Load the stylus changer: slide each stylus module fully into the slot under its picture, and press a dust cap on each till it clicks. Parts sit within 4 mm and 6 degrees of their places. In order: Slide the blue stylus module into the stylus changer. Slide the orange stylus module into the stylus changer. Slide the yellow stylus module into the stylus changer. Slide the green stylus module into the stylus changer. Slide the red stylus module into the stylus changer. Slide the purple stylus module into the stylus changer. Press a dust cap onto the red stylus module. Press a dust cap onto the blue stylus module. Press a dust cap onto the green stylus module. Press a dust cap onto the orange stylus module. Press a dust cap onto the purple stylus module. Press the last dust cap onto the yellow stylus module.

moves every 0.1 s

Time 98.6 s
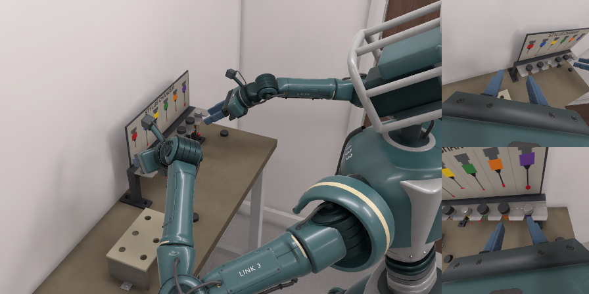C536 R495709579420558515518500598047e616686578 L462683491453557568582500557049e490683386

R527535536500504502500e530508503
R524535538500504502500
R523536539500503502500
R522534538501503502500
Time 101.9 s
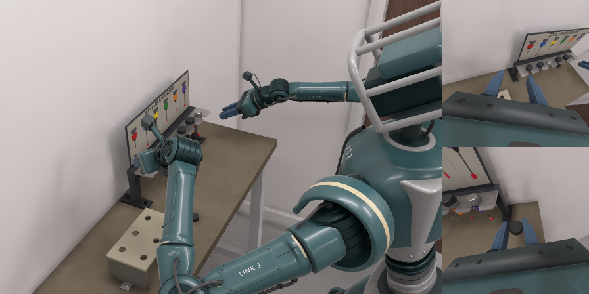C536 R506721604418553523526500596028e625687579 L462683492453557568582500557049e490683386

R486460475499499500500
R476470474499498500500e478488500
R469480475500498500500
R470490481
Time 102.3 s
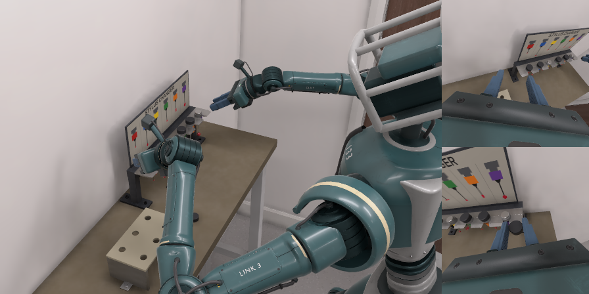C536 R497705592418553520524500597028e617682579 L462683491453557568582500557049e490682386

R477497487
R488500494
hold
hold
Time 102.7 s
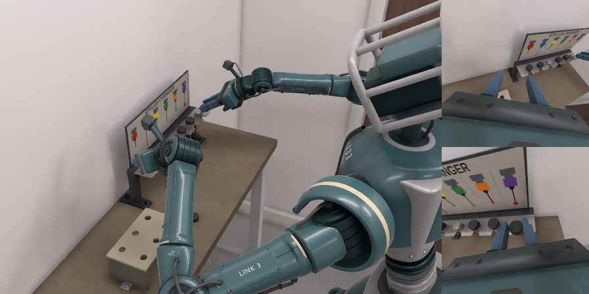C536 R491705588418553520524500597028e611682578 L462683492453557568582500557049e490682386

hold
R494501501
R487502503
R486504503
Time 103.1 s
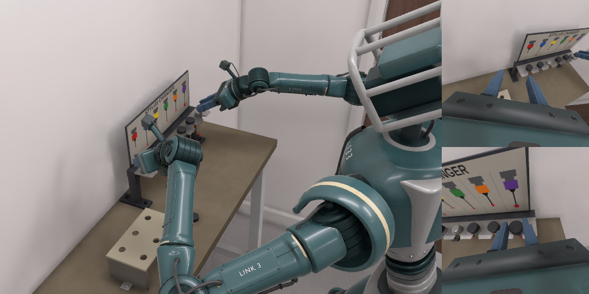C536 R487705589418553520524500597028e609683577 L462683491453557568582500557049e490682386

R491505503
R496507502
R498508500
R499510500
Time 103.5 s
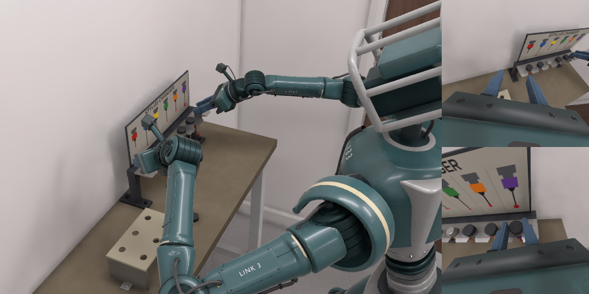C536 R485708590418553520524500597028e606684576 L462683491453557568582500557049e490682386

R500511500
R501514500
R501517500
R501518500
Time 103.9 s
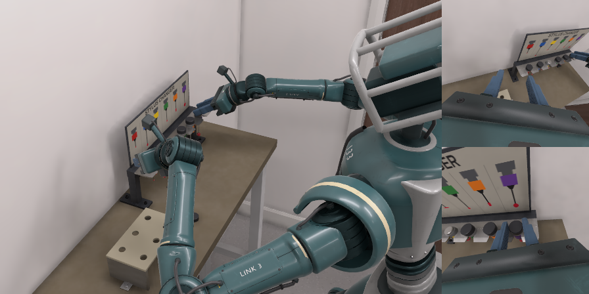C536 R485709590416550521524500597028e607685575 L462683491453557568582500557049e490682386

R500516499
R500510500
R500504500
R500499500
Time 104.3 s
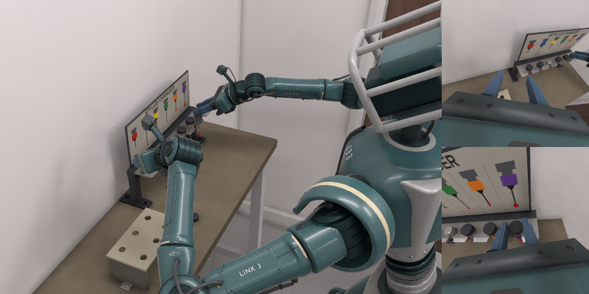C536 R485709590417552521524500597028e606685575 L462683491453557568582500557049e490683386

R500495499
hold
R500496500
hold
hold
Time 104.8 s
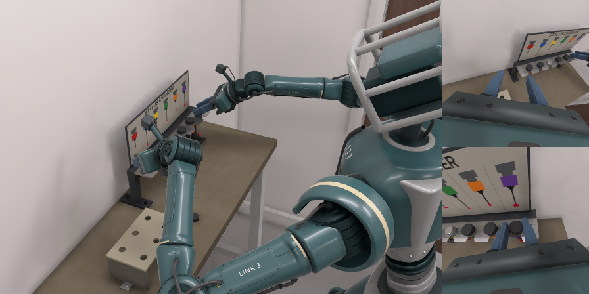C536 R485709590418554520524500597028e606684575 L462683492453557568582500557049e490683386

R500498500
R500500500500499501514
hold
R501502500500500500500
hold
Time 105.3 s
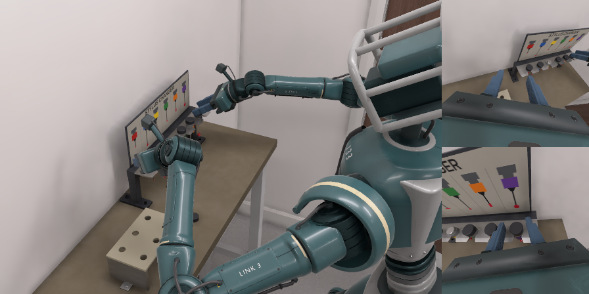C536 R485708590417553519523500597042e606684576 L462683491453557568582500557049e490682386

R502501499500500500505
R509494495
R516489489
R515491475500496500500e515495506
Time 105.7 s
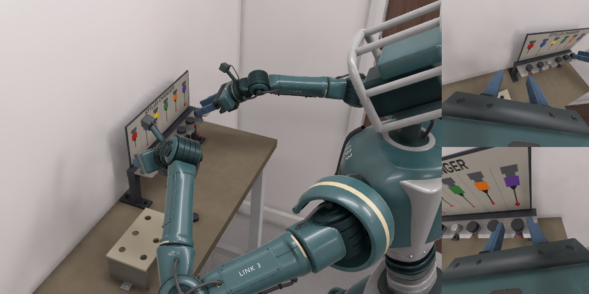C536 R489706587417553520523500597047e610684577 L462683492453557568582500557049e490682386

R509499460500491499500
R502508450500488499500
R499515446500487499500
R499519446500488499500
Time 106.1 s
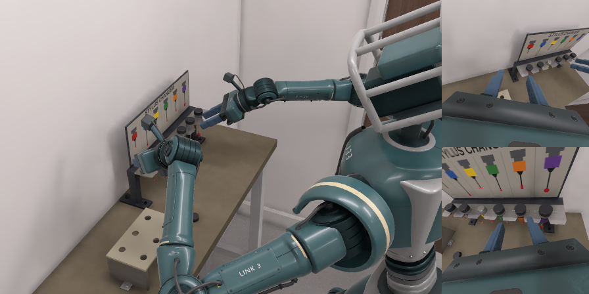C536 R491708568416554507508500600047e612685577 L462683491453557568582500557049e490683386

R499520447500490499500
R499521447500490499500
R499522448500490499500e489511493
R499522448500489499500
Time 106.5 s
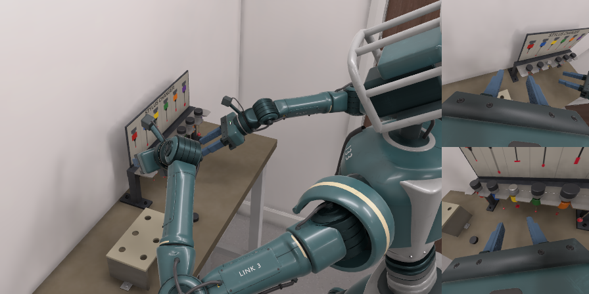C536 R491717546417555495493499600047e608691574 L462683491453557568582500557049e490683386

R499523448500489499500
R499523448500489499500
R500522448499489499500
R500521448500489500500e484512487
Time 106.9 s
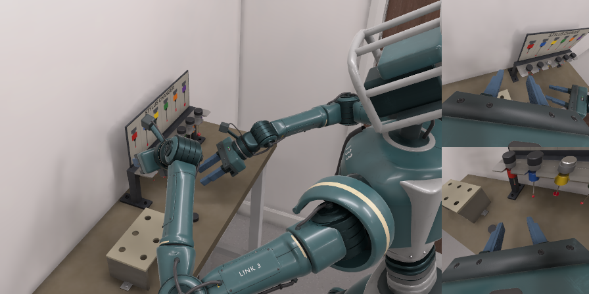C536 R491727523419556481477500597047e602697569 L462683491453557568582500557049e490683386

R500521451500489500500
R500517461500491499500
R500513472500494499500
R500506485500496500500
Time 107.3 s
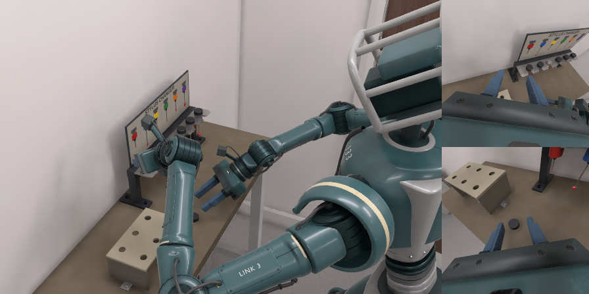C536 R491734506423557471465500594047e596701564 L462683491453557568582500557049e490683386

R500502495
hold
hold
R495506499
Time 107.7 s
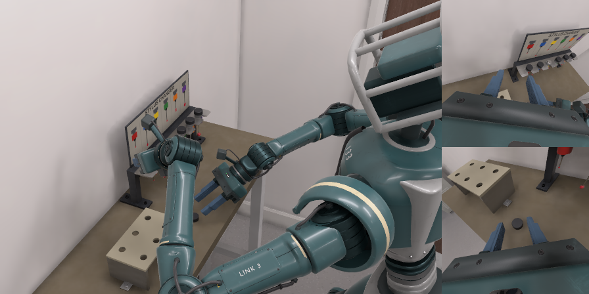C536 R491735505423556470463500593047e596701564 L462683492453557568582500557049e490683386

R490512497
R488515495
R490514496
R493513498
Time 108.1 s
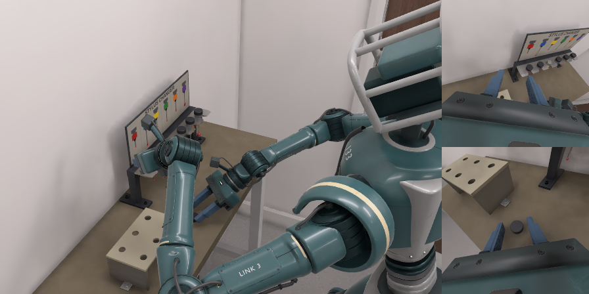C536 R487740503423557470463500593047e592704560 L462683491453557568582500557049e490683386

R495510499
R498506499
hold
hold
R500500500500500500460
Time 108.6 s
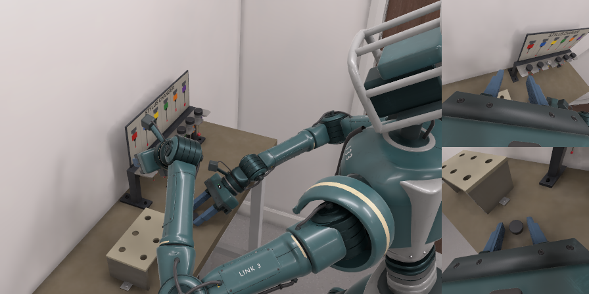C536 R485743503423556470463500593047e592705559 L462683491453557568582500557049e490683386

R500500500500500500460
R500500500500500500460
R500500500500500500462
hold
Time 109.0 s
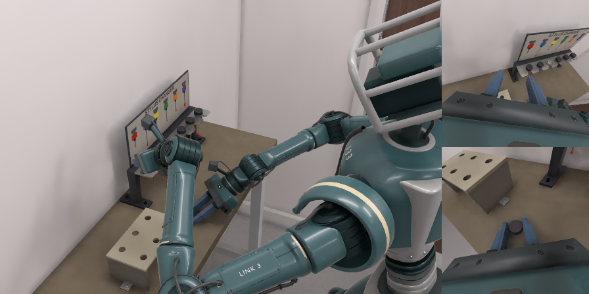C536 R485743503423556470463500593029e592705559 L462683491453557568582500557049e490683386

hold
R500498500
R499488501500502500500
R499477504500503500500e498490505
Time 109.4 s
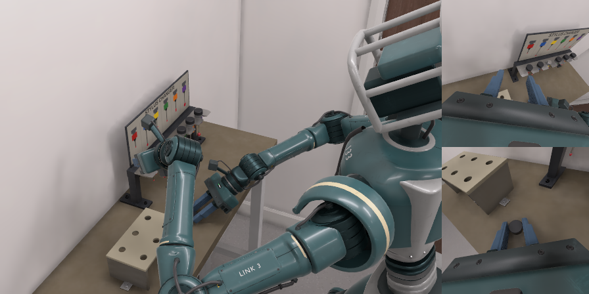C536 R485742503423557470464500593028e592705559 L462683491453557568582500557049e490683386

R498467512500506500500e499485509
R498462523500509500500
R497463533500510500500
R497466539500510500500
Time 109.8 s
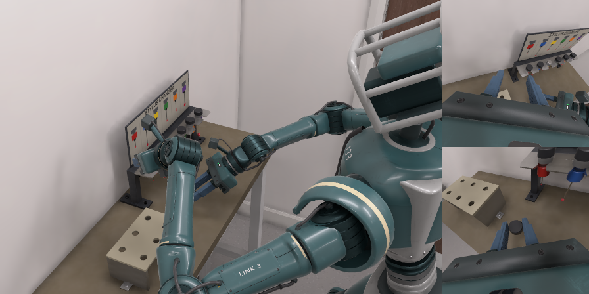C536 R484726512420556480475500597028e592698563 L462683491453557568582500557049e490683386

R496468542500510500500
R495469542500510500500
R492471543500510500500
R489473543500510500500
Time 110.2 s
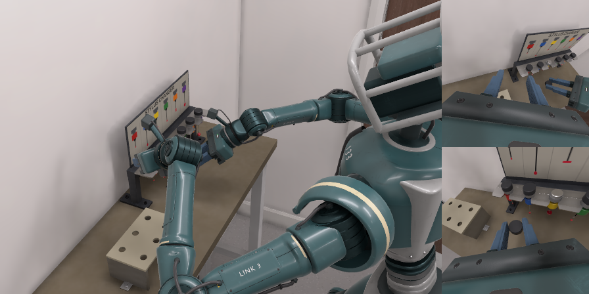C536 R483714527418556490488500599028e594691568 L462683491453557568582500557049e490683386

R486478543501510500500e496482504
R483482541501510500500
R483489533500509500500
R486494523500507500500
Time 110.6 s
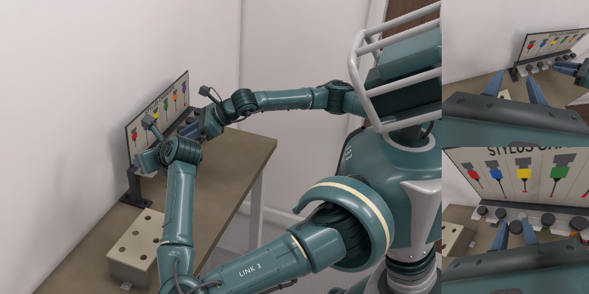C536 R475705546418557503503500600028e592685568 L462683491453557568582500557049e490683386

R493497511
R498498503
R500500500
hold
hold
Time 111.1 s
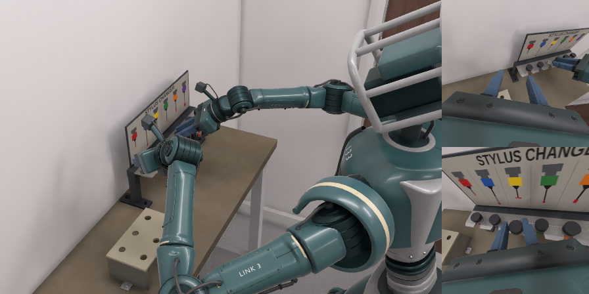C536 R473705549418557506507499600028e590685567 L462683491453557568582500557049e490683386

hold
R494501501
R487503501
R486504501
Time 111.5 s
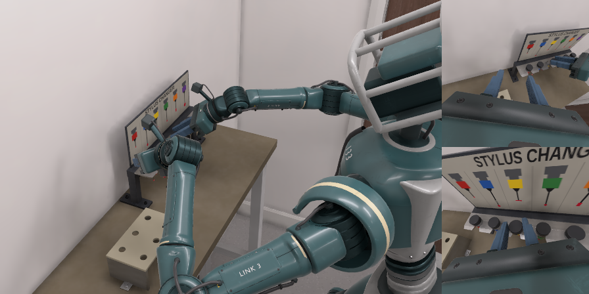C536 R471705550418557506506500600028e588685566 L462683492453557568582500557049e490683386

R491505501
R496507500
R498509500
R499510500
